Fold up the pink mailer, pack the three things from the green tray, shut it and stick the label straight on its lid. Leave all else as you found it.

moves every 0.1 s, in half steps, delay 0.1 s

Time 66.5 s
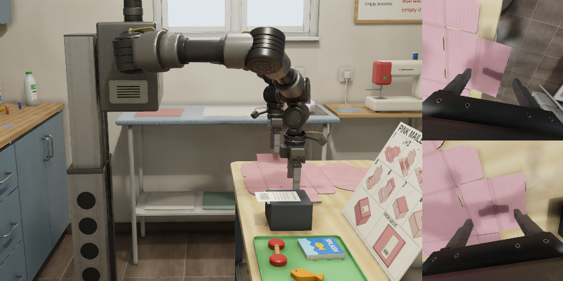C513 R565627637500600506502506400090e536521593 L563628744500600492498508600090e525536791

R592520491e514536553 L592516512504500498500e531498426
R599510503498500501500e515534570 L598508501e539496398
R592504521497500499500 L594504481504500500500
R579504542 L581504461
R549506568e507540606 L549506433504500498500
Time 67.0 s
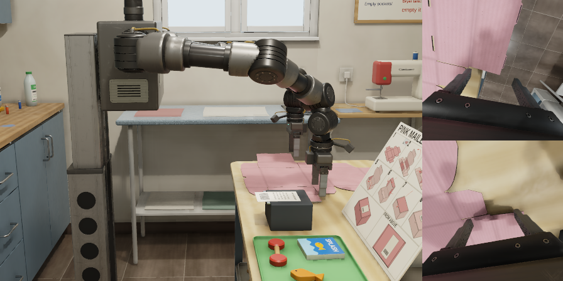C513 R586631637499600505502505400090e539529606 L584631745499600494498506600090e531538773

R520510585e501536593 L522508416
R497510584 L503510416504500498500
R495508568 L499508433
R497502538 L500504461
R498502516 L499502483
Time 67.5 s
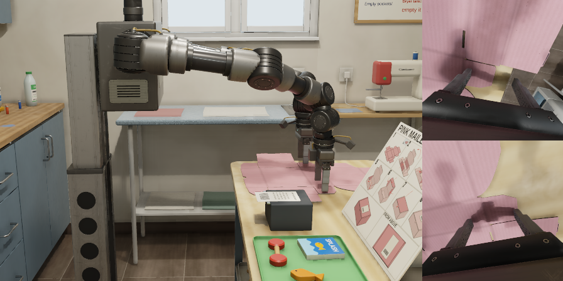C513 R590633654500600504502504400090e539536626 L588633728500600496498504600090e533542746

L501500497
hold
hold
hold
R488492466 L494492537
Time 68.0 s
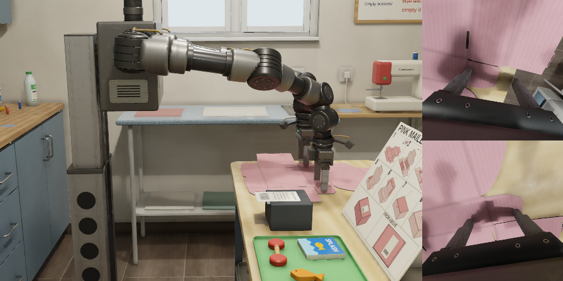C513 R590633655500600504502504400090e539536628 L588633727500600496498504600090e533542744

R475484432 L485484572498500501500
R465478409 L459482581497498499500e498476660
R455480412 L429488553496500500500e483482658
R441486423 L407494523496500500500e471494639
R427494433 L402498505496500500500e472502606
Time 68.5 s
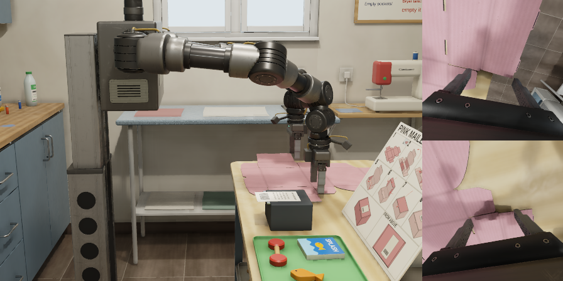C513 R583630639500600504502504400090e539530608 L580631740500600494498506600090e532539769

R420502447 L413502494e471510578
R427508458498498501500 L430504493496500502500e477512553
R448518475 L458502494e488508527
R471528489
R488530498501500502500 L497502499
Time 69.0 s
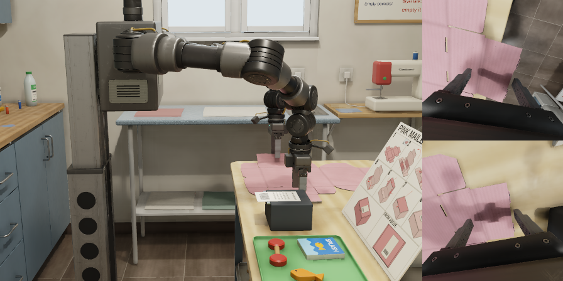C513 R567631629501600503503503400090e534528588 L563631739501600492498508600090e526540787

R497524503 L501504497
R499514507 L501504493
R500504509 L500502489
R499502513 L499502487
R500502515 L500504489
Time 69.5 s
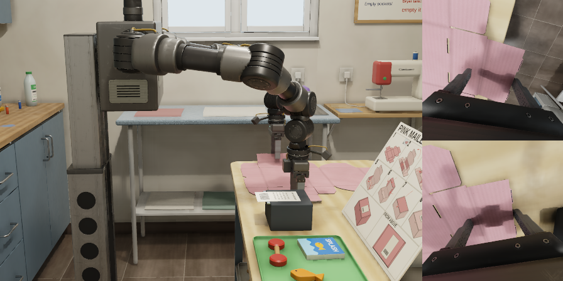C513 R566635629500600503503503400090e534531588 L563631738500600492498508600090e526540786

R499502513 L500502491
L500502491
hold
hold
R500496511
R500490511
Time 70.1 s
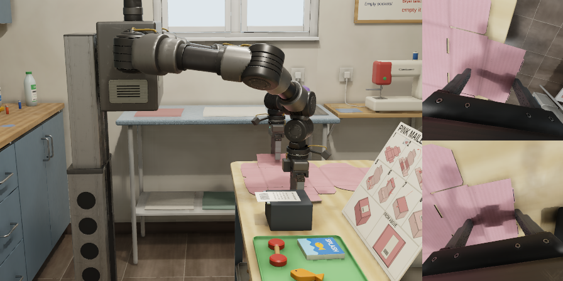C513 R566635630500600502503502400091e534531589 L563632738500600493497507600091e527541785

R500486511 L500500489
R501482513 L500498489
R501478517504500500500 L500494491
R499474522506500499500 L499490494
R498470531509500500500 L498484496
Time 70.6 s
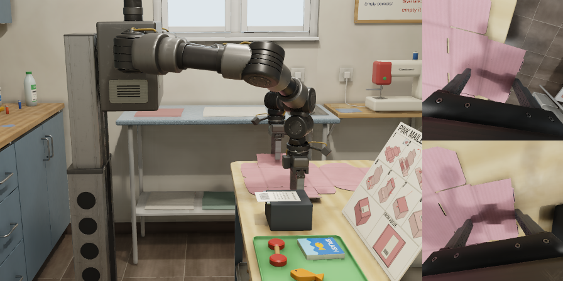C513 R566632630500600502503502400092e535529589 L563631738500600493497507600092e527540785

R497470538509500500500 L497478497
R499478533
R499492522506498499500 L501492493
hold
hold
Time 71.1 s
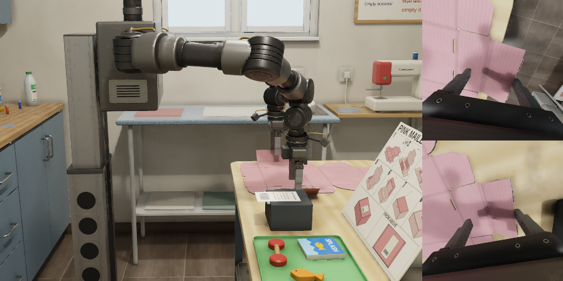C513 R565626635500600505503505400092e535526589 L563628738500600493498507600091e526538786

hold
R498490531 L499490494
R498478551 L499478492
R497474563 L497474488
R497482554 L499480487
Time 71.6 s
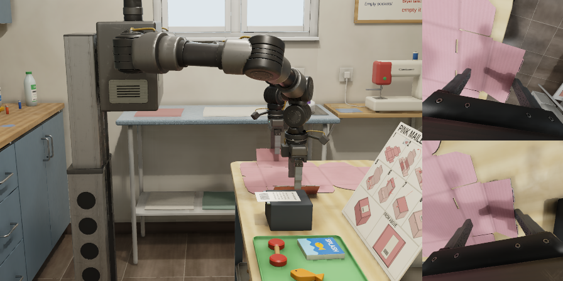C513 R565624638500600505503505400092e535525591 L563626738500600494497506600091e526537787

R499494518 L500492504
R499508483 L499506522
R499528457500500500500 L498526540
R504540455498500501500 L504536544
R533540462 L532536543
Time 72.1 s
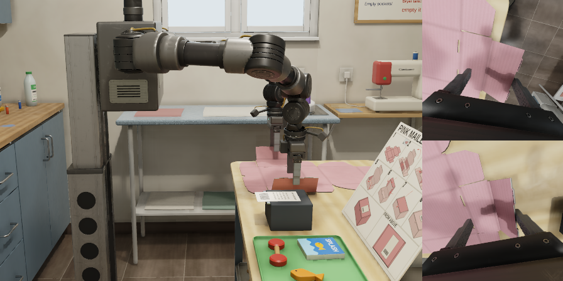C513 R565624640500600506503506400090e536525591 L562625741500600492498508600090e525537790

R567532473497500499500 L564526533502500499500e517502464
R591520489 L592514517e533494429
R599510503 L600504500504500500500
R593504523498500501500 L593504479
R579504542 L580504459504498498500
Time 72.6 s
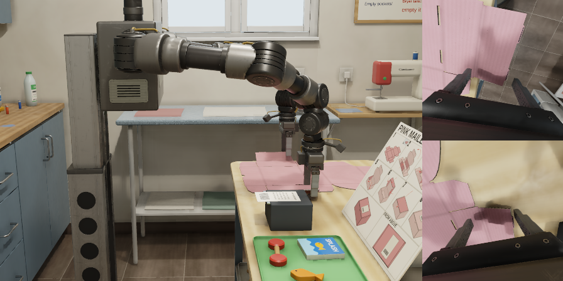C513 R580631635500600505503505400090e538530599 L577631747499600493498507600090e529538780

R548504571 L550508435504500498500
R518508586 L521508419504500498500
R500510585 L502510414504500498500
R495508568 L498506429
R495506539 L500504459
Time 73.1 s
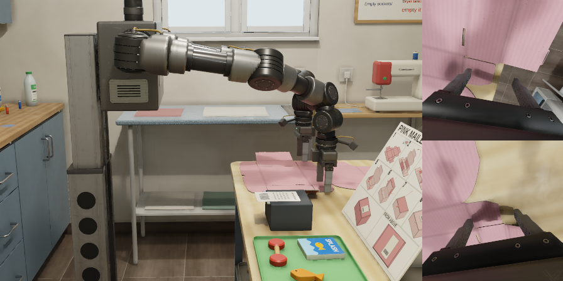C513 R591633650499600504503504400090e539536625 L588633733500600495497505600090e533541751

R498502516499500498500 L500502485
hold
hold
hold
R501506497 L500508491
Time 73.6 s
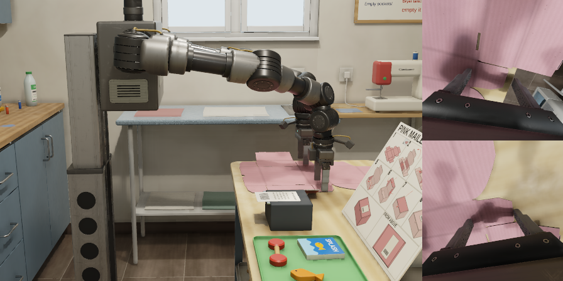C513 R590633655500600504503504400090e539537629 L588633727500600496497504600090e533542746

R502512495 L503514481e492518451
R502514499 L503514477e493518444
R502508504 L503506481e496510460
R500504511 L502502484500500500500e497502477
R500500515 L499500487
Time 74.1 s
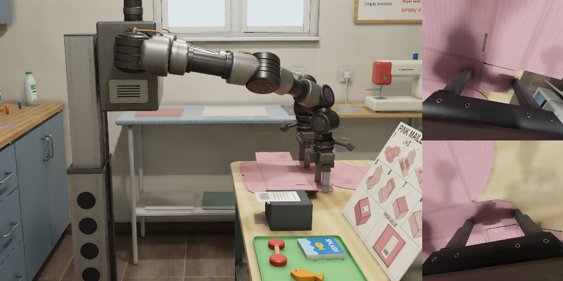C513 R590635655500600504503504400090e538539630 L589635724500600496497504600090e531545738

R500494515500500500500 L500494491
R499484513 L500484489e506484515
R497476514504500500500 L501476487e509472526
R497470514507500501500 L499470483494502501500e511468535
R498466520511498500500 L498466481489502500500e510472537
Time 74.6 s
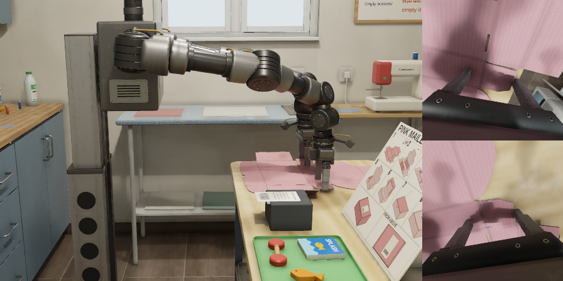C513 R590632656500600503502503400092e539537631 L589632723500600497497503600092e532542739

R498462525513498501490 L499462477485500500490
R499462527516498502500 L500462474482500499500
R498464529520500500472 L501464471480502500472
R498470531524500500500 L499470468476502500500
R500474535529500501460 L500476459471502499468
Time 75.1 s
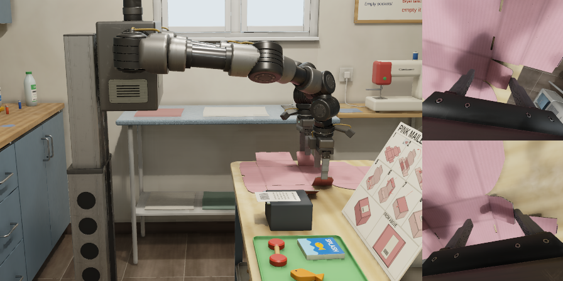C513 R590623660500599512503512401091e540531625 L589623720501599488497512599069e534536749

R502482534529500502460 L502482460471500499500
R500488539529500501460 L503488457471500499477
R498504545527498501460 L501504456471500499500
R498518545526500500467 L501518458471500499489
R497538543524500500500 L500538459476500500500
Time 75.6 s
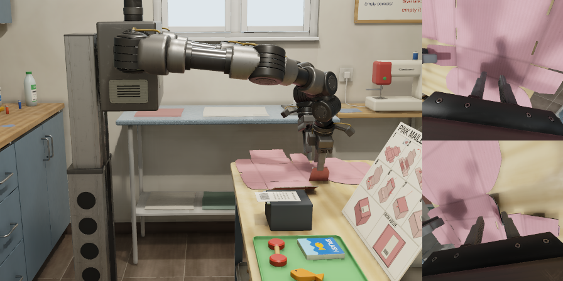C513 R590621669499594534503534406032e540532616 L589621710501594466498534594021e534537756

R500548535520500500500 L502548464480500500500
R500548526513500501500 L501548471487500499500
R499540518 L501538482
R498528510504500500500 L500526491
R500512504502500499500
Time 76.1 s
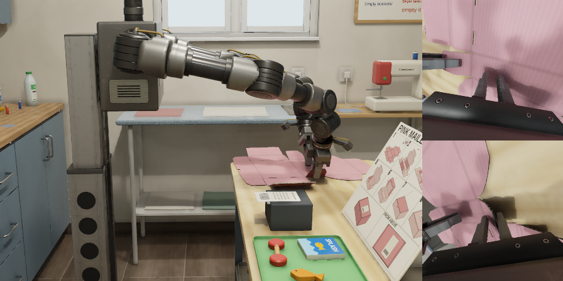C513 R590631676498589545503545411020e538542619 L589631703501589455498545589020e532546752

R499472498 L501472502
R495434493 L499432507499502498522
R475410487e507434425 L488412518499514494500
R447420484498504501540e497442408 L471424523501532487500
R419450485494524507540e488470403 L460452518504552479500e498456566
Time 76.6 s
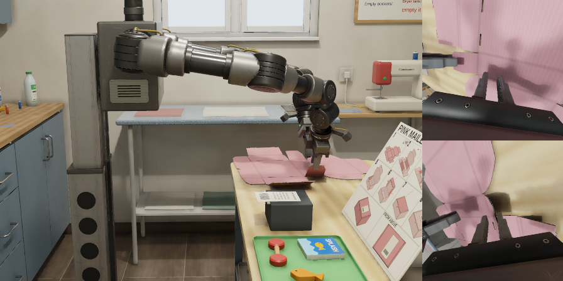C513 R587620675499589545503545411020e539537613 L588621705501589455504545589026e533542759

R406480490490548511540e484498418 L453478507505568472500
R400502495485566515540e483514442 L452500499506576469500
R402510499483574516533e489518470 L455510496505578467500
R402512501484574518500e497518497 L457520492505576467500
R400514502484574518500e503514516 L465528489505576467500
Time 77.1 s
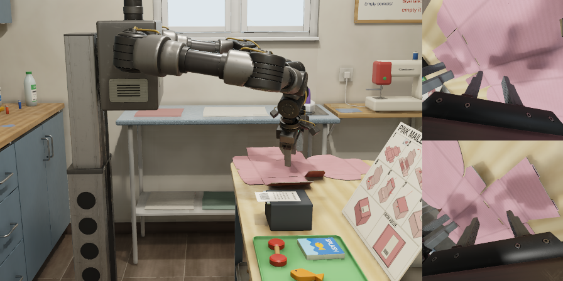C513 R567617673508593536465536414061e536535596 L578617706498591458556535575042e532534771

R402512501483574516500 L476536484505576467500
R403514503481576517500e514496557 L485542480507578466500
R409518516482576519500e520476585 L494544481507576466500
R418524533482576519500e520470611 L498544481506572469500
R438532558481576517500e514476638 L502542484504550479500
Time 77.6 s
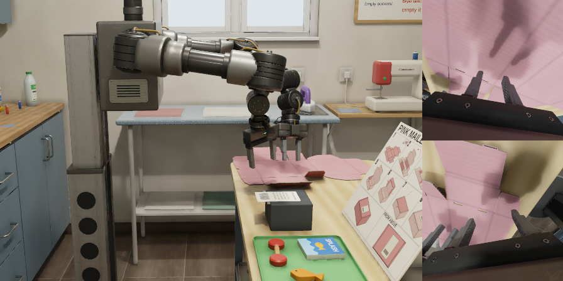C513 R542620675511598515413516453080e538535605 L573627702500594465598508520042e533533767

R459536577483572516500e503482653 L503538486502526488500
R481540591486556513500e492492647 L503532492
R493538590492534508500e485506620 L502526495
R498524560497516503500e486518574 L500520500
R498510525e493512529 L499518498
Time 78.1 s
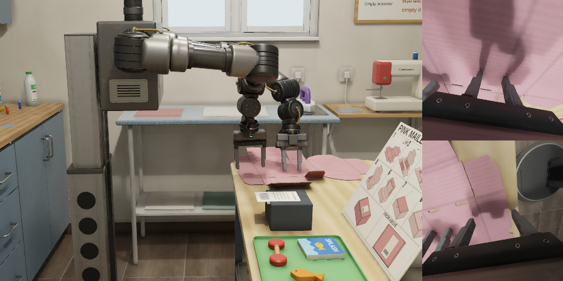C513 R535629694504600500400504496080e538532637 L573634699501594465600500503041e533537760

L497520499
hold
hold
hold
hold
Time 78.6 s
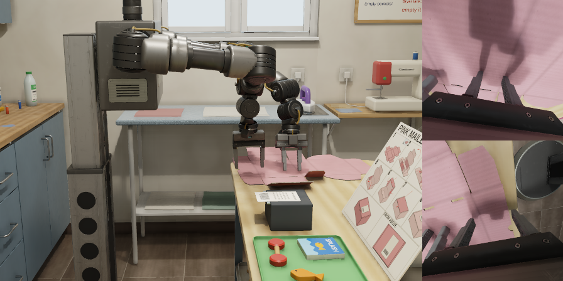C513 R534630695504600500400504497080e537534641 L573634699501594465600500503041e533537760

hold
hold
R508502499
hold
hold
hold
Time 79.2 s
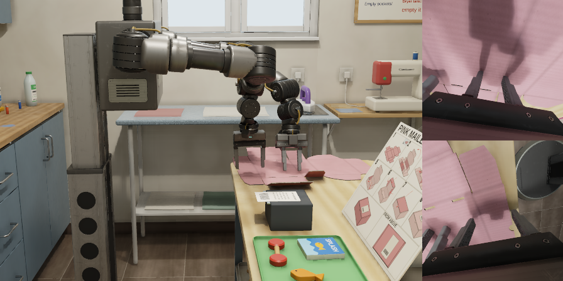C513 R535630695504600500400504497080e537534640 L573634699501594465600500503041e533538760

L498476512502490504460
R509498500501500502462 L497438528503476507500
R537488504510498502500 L502418556505454511500
R565478509519496503500 L502434580505436515500
R588484512525494502500 L505462598506424519500
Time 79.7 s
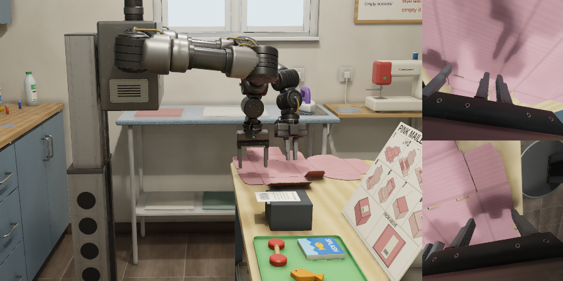C513 R539629695503600504400503496072e538534639 L573624706503595468597505522008e533532767

R596500515526494504500 L508482603507422521500
R599516516526494504500 L509494607507422521500e484492559
R594522516526496504500 L509496607507424521500e480494554
R581522515525496502500 L508494608508424518500e484494548
R568518512520496502500 L508492608508422518500
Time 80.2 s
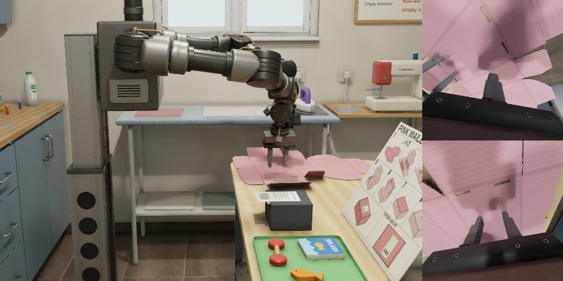C513 R562630699498597524400500492042e539536631 L575620731505597476562516577000e529529784

R550514509515496500500 L509492605508424518500
R538512507511498500500 L510498604506424519500
R522514506 L513516601506428519500
R508518503 L517534589505438517500
R501520502 L519548564505462511500
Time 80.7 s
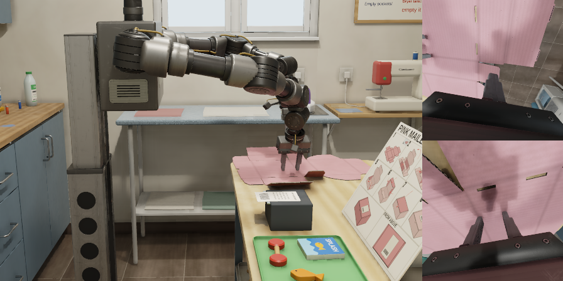C513 R572634701497594534400500490042e537541634 L578621756502599484503516599000e525530793

R499520498 L518550540
R499522498 L512536517502498499500
L509518505
hold
L504502500500500500500
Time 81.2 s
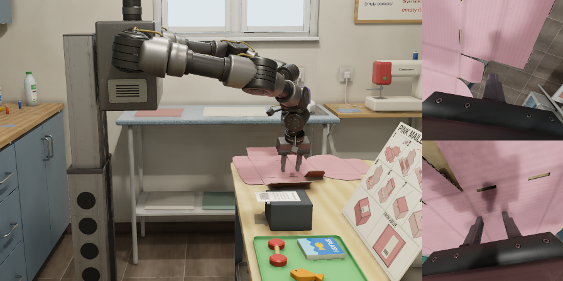C513 R572634701497594534400501490042e537542635 L580628764501599486491514599000e526536789

hold
L503512497498500501500
L503530488494502501500
L504536479491502500500
L506526478
L506502478495500498500
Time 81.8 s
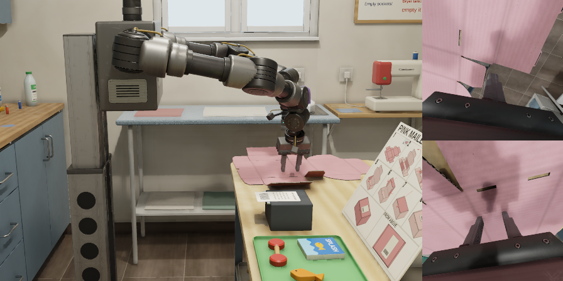C513 R572634701497594534400500490042e537542634 L580633761501598482491518598000e526539788

L505478476496500500500
L505460467494500501500
L507456456
L508460442e511472484
L508470429496500500500
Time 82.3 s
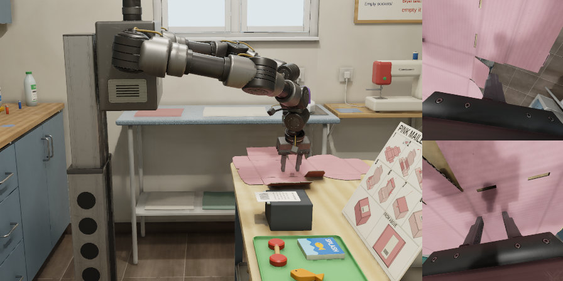C513 R572634701497594534400501490042e537542635 L581626755502598479491521597000e526537788

L510482424496500500500
L510500422494500501500
L509520424
L508538429
L508550442
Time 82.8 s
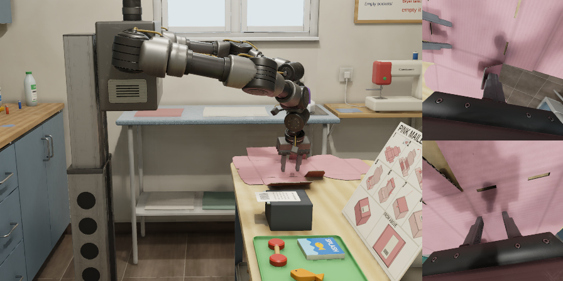C513 R572634701497594534400500490042e537542634 L582624737502597476491524597000e529536780

L508554459
L506546478
L504530489
L504496498
L503458503
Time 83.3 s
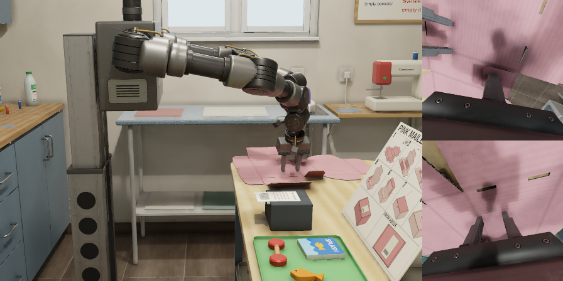C513 R572634701497594534400500490042e537542634 L583633729502597476491524597000e531543770

L495434504499520494540e500452541
L479436502497554484540e495444559
L463454496496582476540
L454472489497596473539
L451494482498598470500
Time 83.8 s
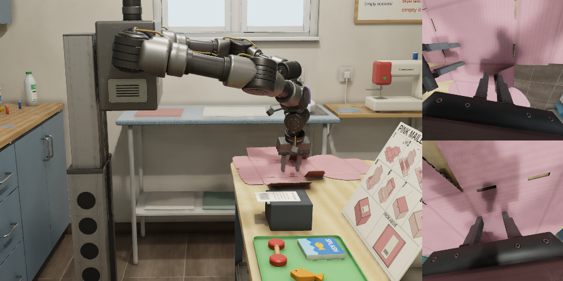C513 R572634701497594534400500490042e537542635 L578620729504596473530524592024e529533780

L454518479498596470500
R499498492499506503460 L462540477497596473500e493506514
R500458480498516505460e511466465 L474552476497596473500e502510495
R506426463495536509463 L489552479498590475500e504510483
R513412444494556511500 L494544481498578475500e508514479
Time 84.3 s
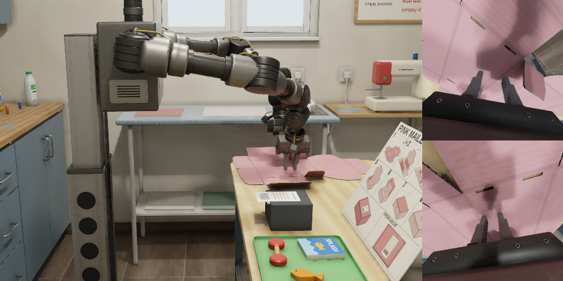C513 R572630699497594534400498497015e538541632 L569627724504595468591510540042e527532786

R512436427492570517500 L497538488498554481500
R520462415494574520500 L499532494498528490500
R525484406492576521500 L502526490499510498500
R528496403492576521500 L505514476
R528498405491576519500 L508506457500502500500
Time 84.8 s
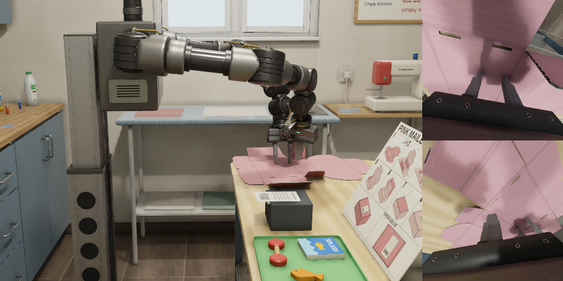C513 R576618680502596528416486553000e539534615 L569634721503594466600500508041e528536782

R530498402494576520500e495498454 L508506442500504500500
R530498402494576520500 L508506433500506500500
R502502499500500500500 L502502499500500500500
hold
hold
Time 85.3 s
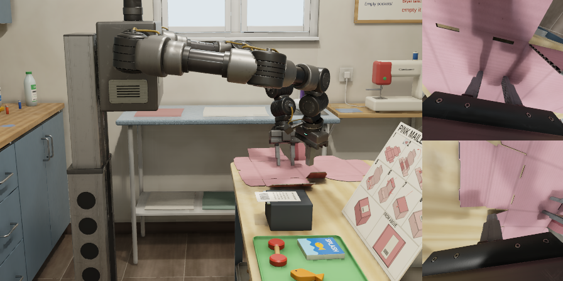C513 R580618666502597524443481580000e538534606 L570634715502594466600500507042e530537777

hold
hold
R505500496501502502500 L500500500
R522504480499522507500 L500498504500498500500
R541508463495546513500 L500496509
